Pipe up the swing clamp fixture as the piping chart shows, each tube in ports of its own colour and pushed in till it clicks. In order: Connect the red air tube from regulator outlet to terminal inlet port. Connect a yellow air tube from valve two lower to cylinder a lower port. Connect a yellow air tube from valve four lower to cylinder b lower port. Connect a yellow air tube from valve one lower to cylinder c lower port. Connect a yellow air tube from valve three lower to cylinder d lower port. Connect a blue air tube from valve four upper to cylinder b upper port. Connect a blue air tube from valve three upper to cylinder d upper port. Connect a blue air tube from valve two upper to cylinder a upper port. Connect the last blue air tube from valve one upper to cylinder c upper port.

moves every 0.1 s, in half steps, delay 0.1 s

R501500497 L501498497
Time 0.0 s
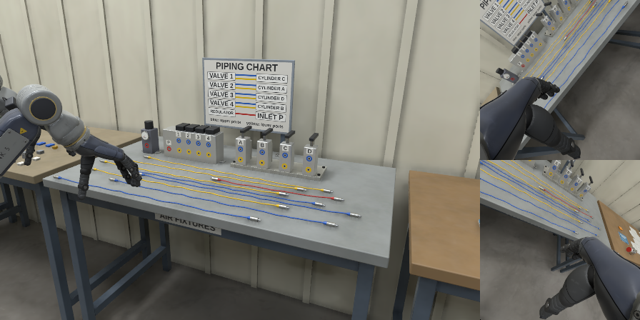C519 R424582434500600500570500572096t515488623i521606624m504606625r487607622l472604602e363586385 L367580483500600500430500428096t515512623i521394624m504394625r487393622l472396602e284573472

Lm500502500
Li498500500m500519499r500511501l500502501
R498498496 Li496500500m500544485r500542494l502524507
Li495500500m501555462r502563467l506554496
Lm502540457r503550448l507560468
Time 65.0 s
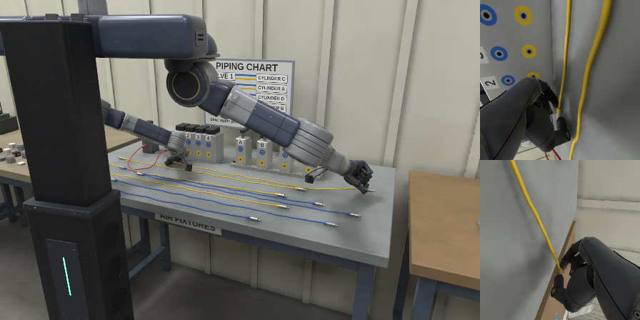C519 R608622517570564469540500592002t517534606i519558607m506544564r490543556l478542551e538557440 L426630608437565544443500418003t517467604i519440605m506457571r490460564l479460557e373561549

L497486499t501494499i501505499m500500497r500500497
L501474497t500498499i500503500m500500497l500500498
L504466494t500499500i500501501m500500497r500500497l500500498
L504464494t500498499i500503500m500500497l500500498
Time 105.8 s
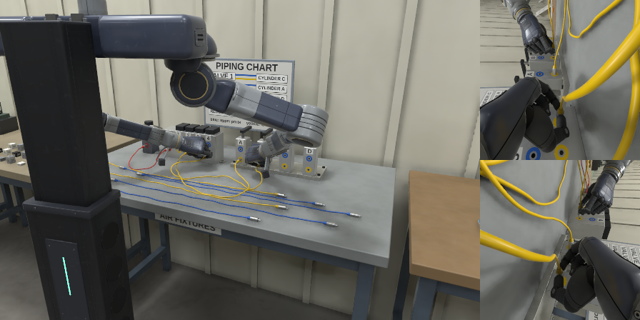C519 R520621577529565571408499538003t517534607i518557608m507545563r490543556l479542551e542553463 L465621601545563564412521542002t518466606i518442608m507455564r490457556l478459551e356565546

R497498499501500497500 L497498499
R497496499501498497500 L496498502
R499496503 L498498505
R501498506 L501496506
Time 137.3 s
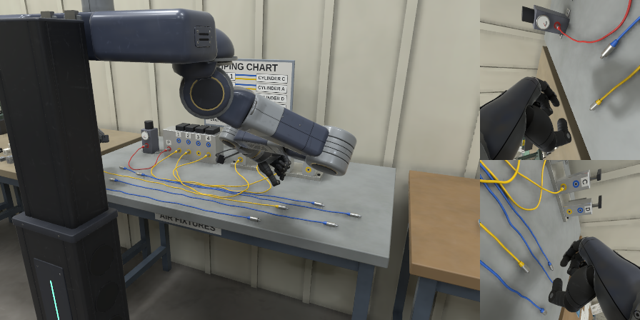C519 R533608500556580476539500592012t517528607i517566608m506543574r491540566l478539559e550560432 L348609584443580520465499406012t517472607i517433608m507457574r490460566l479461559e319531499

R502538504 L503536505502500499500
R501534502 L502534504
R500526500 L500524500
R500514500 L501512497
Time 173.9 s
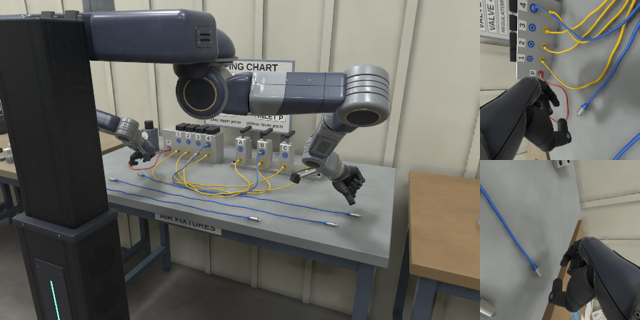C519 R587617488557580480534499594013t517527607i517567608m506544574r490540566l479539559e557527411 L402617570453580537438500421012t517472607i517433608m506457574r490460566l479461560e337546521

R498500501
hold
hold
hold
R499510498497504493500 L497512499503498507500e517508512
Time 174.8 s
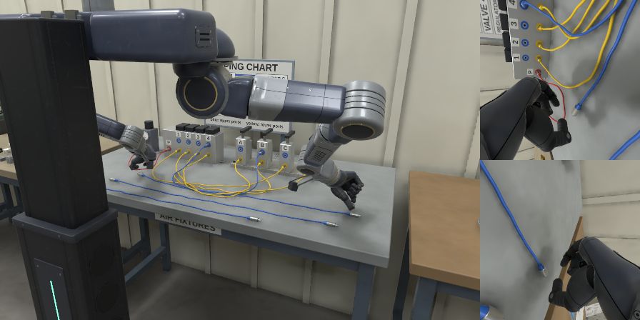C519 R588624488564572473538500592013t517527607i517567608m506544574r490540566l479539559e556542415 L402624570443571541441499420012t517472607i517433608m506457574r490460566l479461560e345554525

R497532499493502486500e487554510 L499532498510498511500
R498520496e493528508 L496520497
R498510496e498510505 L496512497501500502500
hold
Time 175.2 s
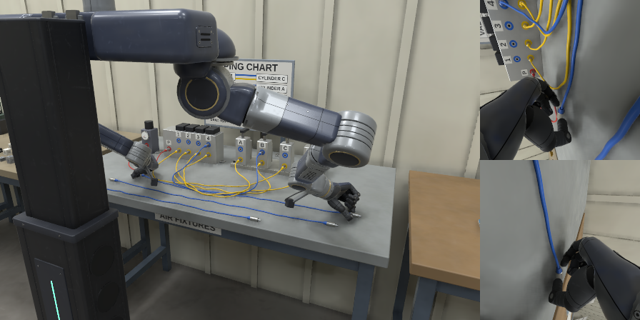C519 R589630488570564469540501592013t517528606i517567608m506544574r490540566l479539559e554549416 L402630570438564545442500419012t517472607i517433608m506457574r490460566l479461560e349558525

hold
Rt501503500i501496500 Lt501499499i501502499
Rt501504500i501495500 Lt501495498i501506498m500500498r500499498l500500498
Lt501492497i501509497m500500497r500500497l501500497
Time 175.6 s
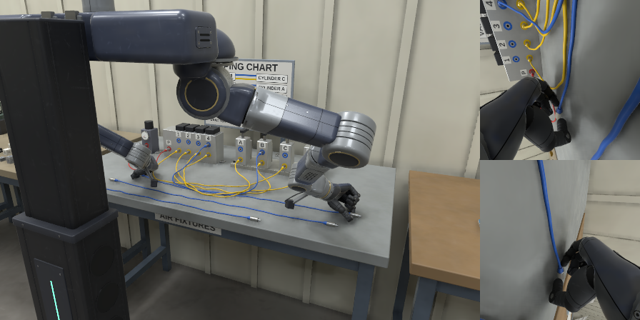C519 R588630488570564469540500592011t517529606i518565608m506544574r490540566l479539559e554549416 L402630570438564545442500419011t517471606i518434607m506457574r490460566l479461560e349558526

R499502498t500503500i500495500 Lt501492497i501508497m500500497
Ri500495500 L499500498t501494498i501506498m500500497r500500497l501499497
Rt500502500i500495500 Lt501497500i501504500m500500497r500500497
Rt501502500i501495500 Lt500499501i500502501m500500497l500500498
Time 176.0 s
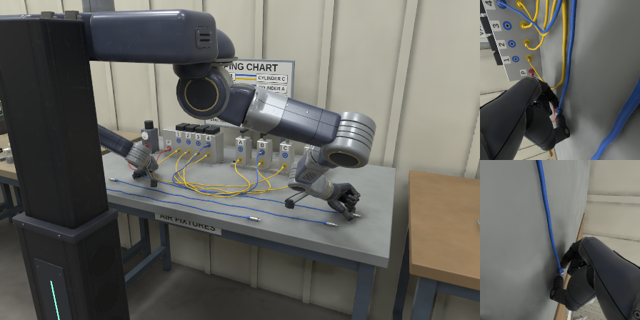C519 R588630488570564469540500592005t517533606i518560608m506544574r490540566l479539559e554549416 L402630570438564545442500419002t518465604i518440605m506457570r491460562l479460556e349558526

Rt501503500i501495500 Lt500498500i500503500m500500497r500500497l500500498
Rt500499500i500499500 Lt500497499i500504498m500500497l500500498
R498504496500500500500t500502498i500497498m500500499r500500499l500500499 Lt501496498m500500497r499499497l500499498
Rt501506496i501493496m500500497r500500497l500500497 Lt501495498i501505497l500499498
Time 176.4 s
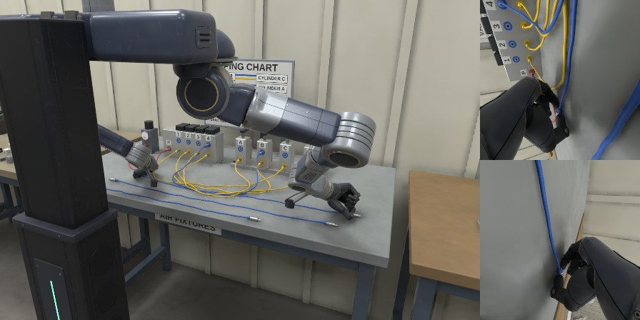C519 R589630488570564470540500592003t517533607i518559608m506544574r490540566l479539559e554549416 L402630570438564545441500419001t518465605i518441606m506457566r491460559l479460553e349558526

Rt502509495i502491495 Li501506497m500499498
R496502497t501507497m500500497r500500497l501500497 Lt501492498i502508497r500499499l500499499
R496498497t501508497i502491496m500500497r500500497l501501498 L499496498m500499499r500498499l500499499
R497490499m500500497l501501498 L499490498t501492497m500499499
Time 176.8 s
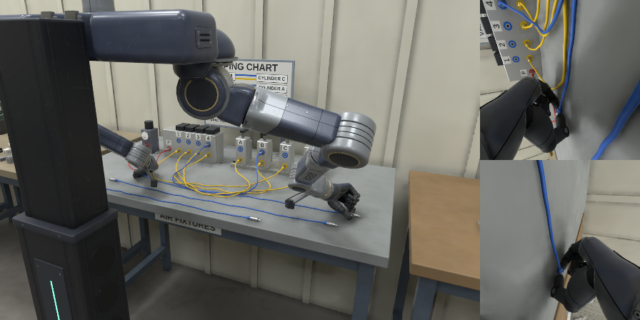C519 R588630488570564470540500592002t518534606i519558607m506544571r490540562l479539556e554549416 L402630570438564545441500419001t518465605i519441607m506456563r490459557l478459552e349558526

R496476500t501509496m500500497r500500497l500500498 L501476497t500494497
R492466502t500506497i500494497m500500497l500500498 L505466496t500497498i500505497r500499499
R491464500t501504499i500496498m500500497r500501497l500500498 L506464493t500498499i500504498r500499500
R491468500m501500497l500501498 L506468493
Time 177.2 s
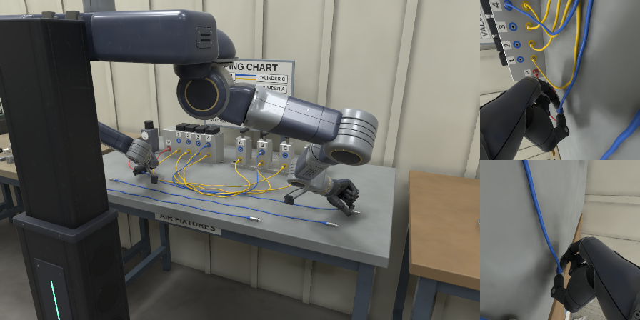C519 R587625488570565470540500592002t517534606i519558608m506544567r490540559l479540553e555546415 L403625570438564545441500419002t518465605i519441607m506455563r490457556l478458551e348556526

R494480501 L503482496i500504498m500500501
Rt500504498m500501498r500501499l500501499 Lt500497499
hold
hold
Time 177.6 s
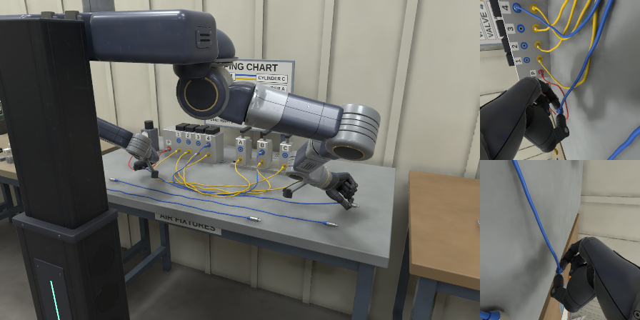C519 R587621488570565470540500592002t518534606i519558608m507545564r490542557l478541551e555545415 L403621569438564545441500419002t518465606i518441607m506455563r490457556l478458551e348555526

R497494504500496500500 L502492499500504500500
R495484509500492500500 L506484504499508498500
R493474517501484497500e505476502 L511474510499514498500
R490466525503478496500e507466501 L516466515498520496500
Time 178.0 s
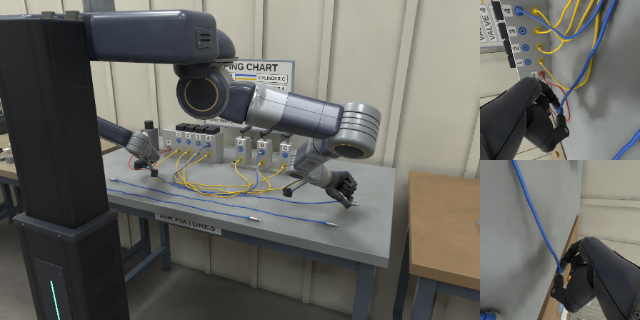C519 R586619490571564473536500593002t518534606i519558608m506545563r490542557l478541551e556542414 L405619570440565547438499421002t518465606i518441607m506455564r490457556l478458551e347552527

R485458534504470498500 L522458518497526495500
R485452538502466499500 L526454521497530495500e481440507
R482452537501464497500 L529454519497530495500t500496499i501505498
R478456537503464496500i501495497r499501499 L530458517497532495500t500495498
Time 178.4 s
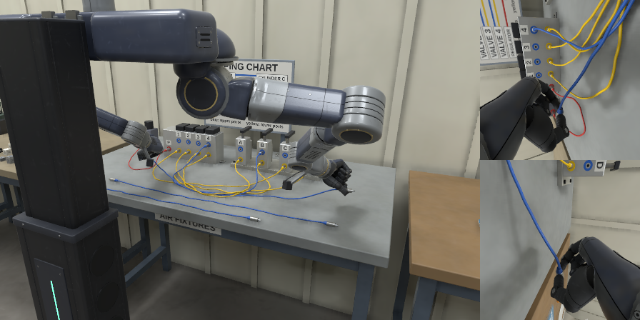C519 R584610499577563491513499599002t518534606i519558608m506545563r490542557l478541551e557532413 L411610575452567557424500436002t518465606i518441607m506455564r490457556l478458551e343540528

R471462536504464498500 L529462510497532495500t500496499i501504498
R464466532502464499500 L529464506499532494500
R459470531502462499500i500496498 L529470501499532494500t501495498i501506497
R457472531502462499500i500495498 L531474501500532496500t501496498i501505497m500500499
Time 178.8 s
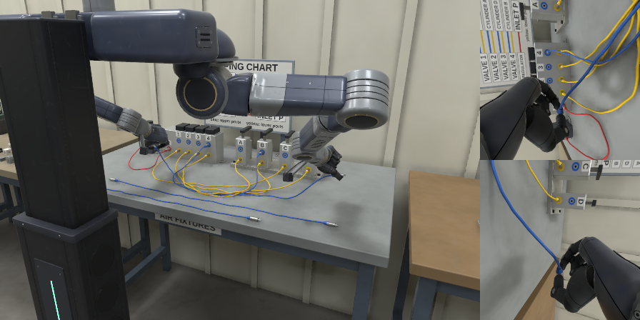C519 R577602508577562513485497599002t518534606i519558608m506545563r490543556l478541551e557526410 L418602578470570565410503456002t518465606i519441608m506455564r490457556l478458551e339531527

R460478532502464499500t501505498i501494497e500482500 L533478504502532495500t500496498
R463484538500464500500t501504498i501496497 L534482510501532493500
R470492548500464500500 L535492519501532493500t500495498
R473500555500464500500 L539500526502532495500t500496498
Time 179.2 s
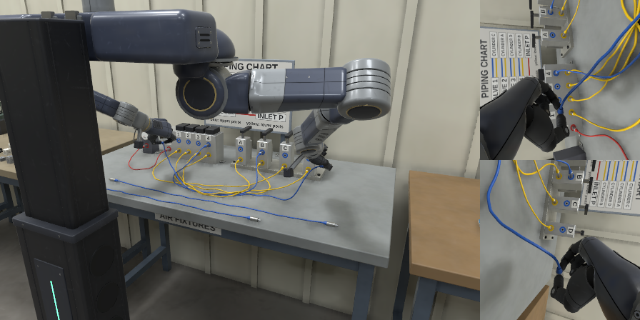C519 R568598517571562534459497591002t518534606i519558608m506545563r490543556l478541551e557523412 L427598580489570571403507479002t518465606i519441607m506455563r490457556l478458551e338527526

R478506561500462500500t500505498i501494498 L541506531502532495500t500495498
R482510564498462501500t500506497i501493497l500501500 L542510537503530492500t500494497i501506496
R485512562498464501500t500507497 L542514537503530492500t500493497i501507496
R485514561500464500500t501508496i502492495 L540516537503532492500t500492496i501508495
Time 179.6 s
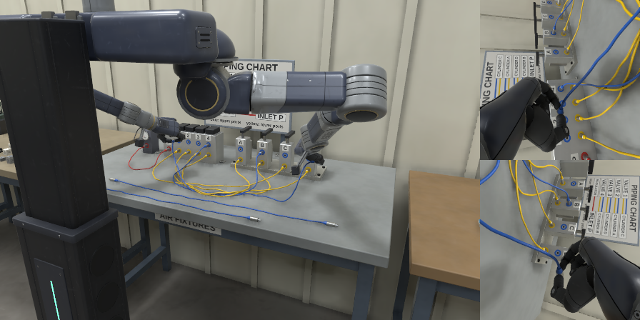C519 R563600531559562552435498576002t517534606i518557608m506545563r490543556l478542551e558529420 L437600587509569572401511502002t518465606i519441607m506455563r490457556l478458551e342531529

R488516554500464500500t501509496i502491495 L534516535505532491500t501491496i502509495
R490520549498464501500 L530520530505532491500i502509495
R495522545498464501500t501510496i501490495 L526522527504530489500
R497522541498468501500 L523524529502528490500
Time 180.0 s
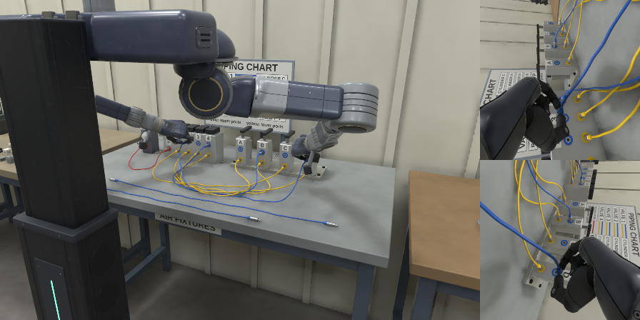C519 R561604544542563565417499555002t517534606i519557608m506545563r490543556l478542551e557538429 L446604595530566569405516526002t518465606i519441607m506455563r490457556l478458551e347542531

R501522539497474499500 L521524530501524493500t500493497i501508496
R505518538497480499500t501507497i502493496m500500499 L519520531502516495500t500496498i501505497
R507512532500488500500t501504498i501495497 L516512530503510496500i500504498
R508506527500496500500 L514506524
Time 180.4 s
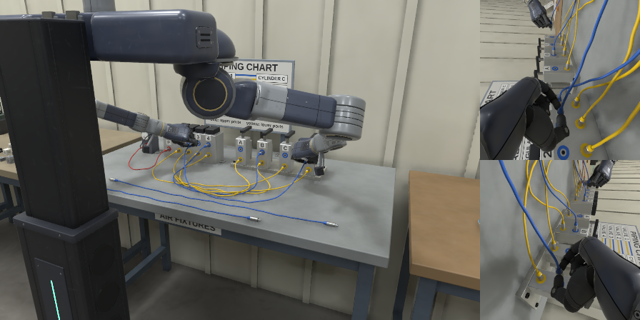C519 R561609553530564570408500539002t518534607i519557609m506545563r490543556l478542551e555544441 L451609602544563564411521541002t518465606i519441608m506455563r490457556l478458551e356549534

R506502517m500500501 L508502516m500500501
R504498509500500500500t500505498 L504498509
hold
L500498500
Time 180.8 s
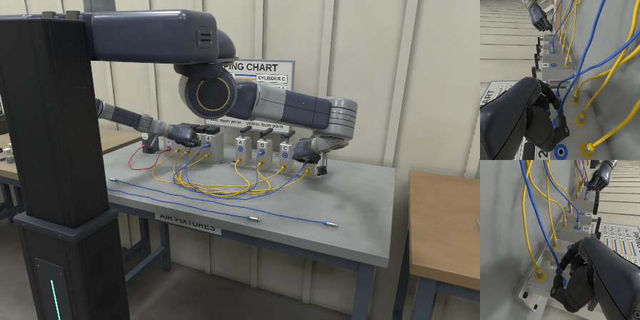C519 R563610557529565571408500538002t518534607i518557608m506545563r490543556l478542551e554545445 L453610606545562564412521542002t518465606i518441608m506455563r490457556l478458551e359550535

R499498498
hold
hold
R498498501 L501498497495502503500
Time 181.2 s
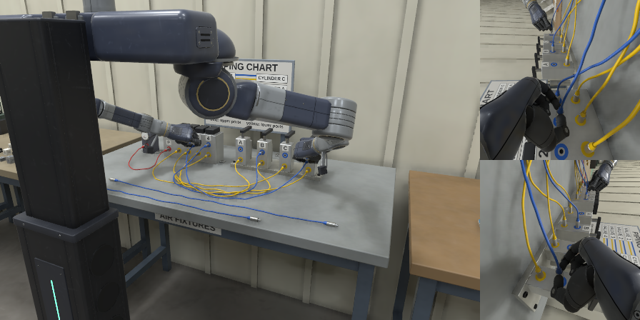C519 R563610557529565571408500538002t518534607i518557608m506545563r490543556l478542551e554545445 L453610606545562564412521542002t518465606i518441608m506455563r490457556l478458551e359550535

L503498501489504505500
R500498504 L503498505
R503498505 L503498505496500502500
R503496505 L503498505
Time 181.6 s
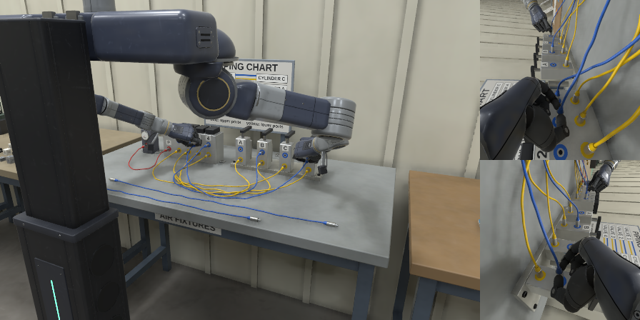C519 R563610558529565571408500538002t518534607i518557608m506545563r490543556l478542551e553545446 L454610607544567560412521542002t518465606i518441608m506455563r490457556l478458551e362547537

R502496504 L500498504
hold
R500498500 L500498500
Lt499496498
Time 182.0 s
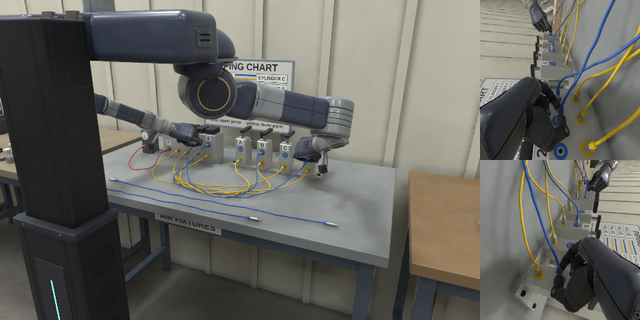C519 R563610559529565571408500538002t518534607i518557608m506545563r490543556l478542551e553545447 L454610608544567560412521542002t518465606i518441607m506455563r490457556l478458551e363547537

hold
Ri501494497l501499501 Lt499494497i501507496l500500501
Rt501509496i502491495m500500501r500500501 L501498502t500488494i502511494m500500501r500501501
R501498502t501511495i502490494r501500500 Lt501483490i503516490
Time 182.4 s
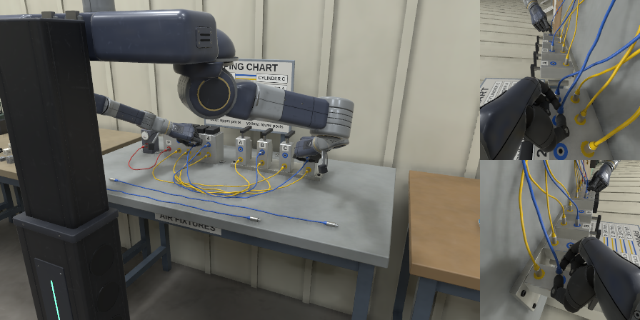C519 R564610559529564571408500538002t518534607i518557608m506545564r490543557l478541552e553545447 L454610608544567560412521542002t518465606i518442607m506455564r490457556l478458552e364547537

R503500505m500500499r500500499 L500498504t502480488i504518488m500500499
R503500507t501512494i502489493l500501499 L502500508t502479487i504519487r500499499l501500499
R504498509t501514493i503487492 L502500510
R508500512t501516491i503485490 L502500513
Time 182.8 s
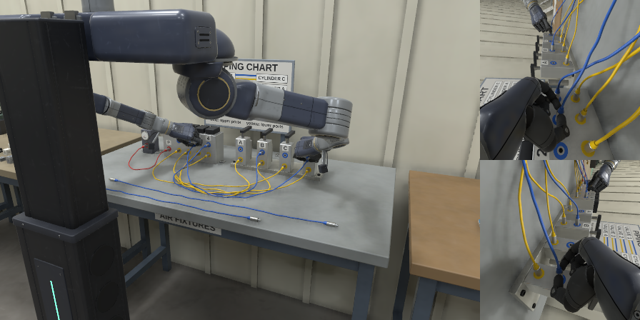C519 R564610560529564571407500538002t518534606i518557608m506545563r490543556l478542551e552545449 L454610608544567560412521542002t518465606i519442607m506455563r490457556l478458551e365547538

Rt502518490i504483489 L503500512
R506500508502500499500t501515492i503486492 Lt501484491i503515491
Rt500505498i500495498 Lt500494497i501505497
R503502505t500499500i500501500 Lt500501500i501499500
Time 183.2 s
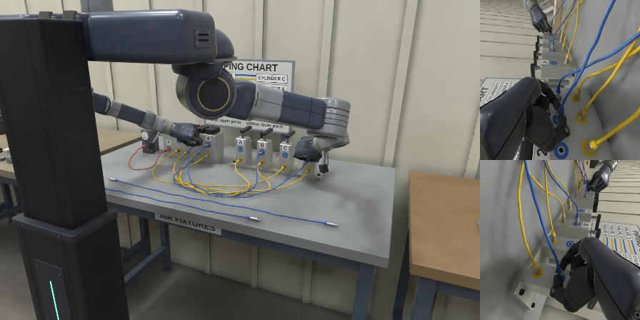C519 R564609561529564571407500537002t519534606i518557608m506545563r490543556l478542551e552546450 L454610609544567560412521542002t519466606i518442607m506455563r490457556l478458551e366547538

R502502504t500497500i500502500 L500502504t499502500i500498500
R498502496t500496501i500504500 L496500497t499503501
R496498491 L496498491t500502500i500499500
R493496486t499497500i499505500m500500501r500500501l500499501 L493496486502500499500t500502500i500497500
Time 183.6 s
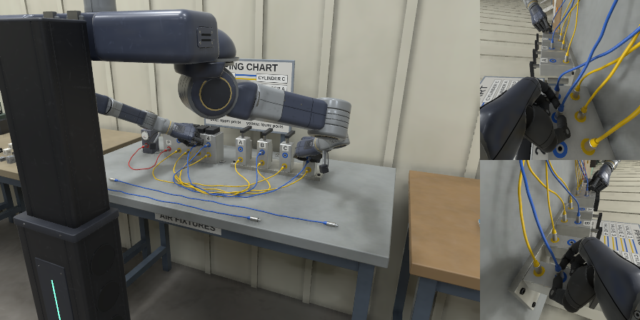C519 R565610561529564571407500538007t518530607i518560608m506545563r490543556l478542551e552546449 L454611610544567560412521542005t518468607i519440607m506455563r490457556l478458551e365547538

R489498472499504498500t499499499m500499505r500500503l500498504 L487500473505496497500
R488502461499506498500m500499506r500499503l500499503 L483502464509494496500i499497501m500501505r500500503l500501501
R491500471500504500500m500500506r500498506l501499505 L488500475507496497500t499501500m500501506r500502506l500502505
R497500488m500500506r500499504 Lm500500506r500501504l500501504
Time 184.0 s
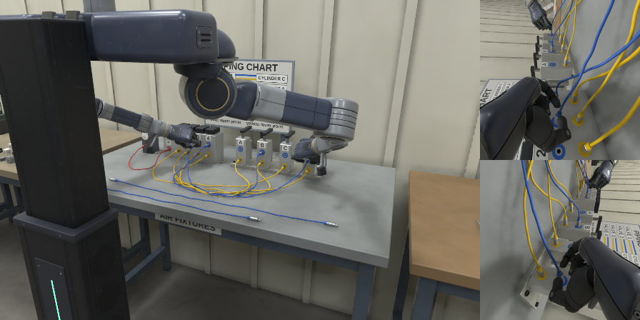C519 R563610555531564570409500541010t518529606i518564608m506544569r490541560l478540555e554545442 L452610604543563564411521540008t518469606i518436608m506456567r490458559l478460553e357550534

Rm500500505r500500504l500500503 Lm500500506r500502505l500501503
Rm500500502r500500502l500500502 Lm500500505r500502504l501502503
Rm500500502r500500502
Rr500500502 Lm500500502r500500502l501501502
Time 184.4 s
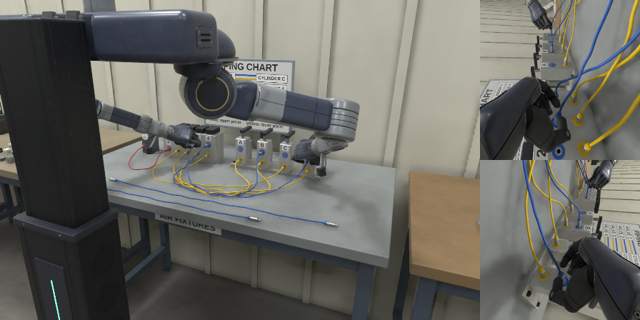C519 R563611555531564570409500541010t518529606i518564608m506544573r490541564l478540558e554545442 L452611605544563564411521540008t518470606i518436608m506456573r490460565l479462557e358550534

R497496495l501500501 L496496495l500500501
R497496495r500499501 L497496495
Rl500499501 L498498496l500499501
hold
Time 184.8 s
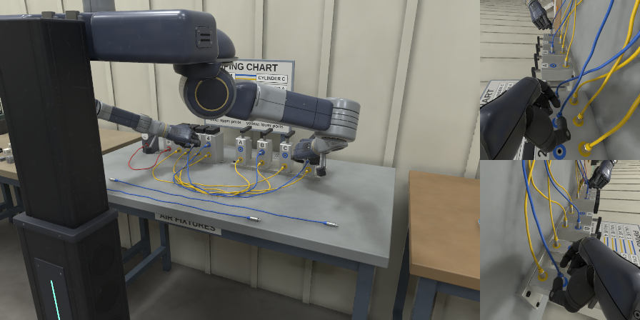C519 R563610555531564570409500541010t518529606i518564608m506544574r490540566l478539559e555545442 L451610604543563564411521540008t518470606i518436608m506456574r490460566l479461559e357550534

Lr500500501l500499501
Rl501500500
R494498496t500505500i501495500 L499498494t500495500i500505500
R487498491 L502498486
R489500490i501495500 L501498484i500505500
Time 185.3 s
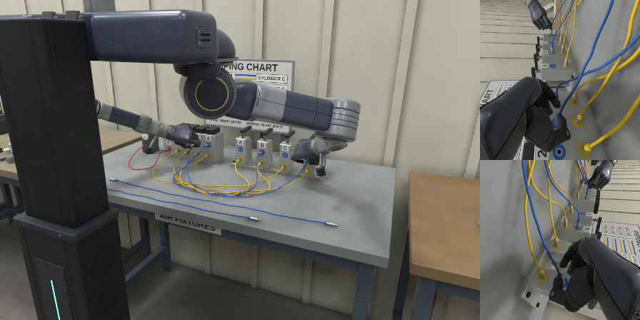C519 R562610554531564570409500541004t518533606i518561608m506544574r490540566l479539560e555544441 L452610603543563564411521540003t518466606i518439608m506456574r490460566l479461559e356550534

Ri500495500 Li501505500
R496498497t500501500i500495500 Lt500499500i501505500
R497498499t500502500i500495500 Lt500499500i501505500
R501498502t500503500i501495500 L501498502t500498500i500505500
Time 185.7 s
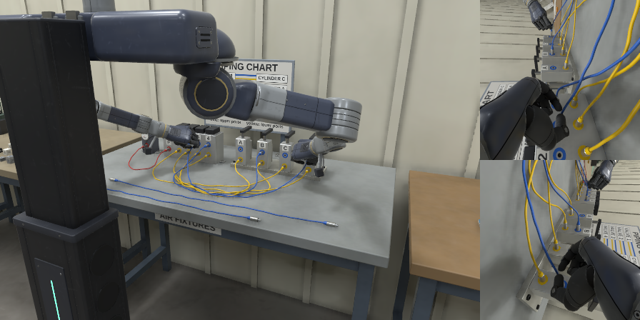C519 R561610554531564570409500541000t518535606i519555608m506544574r490540566l479539560e555544440 L452610602543563564411521540000t518464606i519445608m506456574r490460566l479461559e356550533

R503498505t500503500 L503498505t500497500i500505499
R503496507t500503500i501495499 L502496508t500497500i501505499
R504494509t500503500i501495498 L501496511t500496500i501505498
R505494511t499504500 L502494514t500498499i501504498r500500499
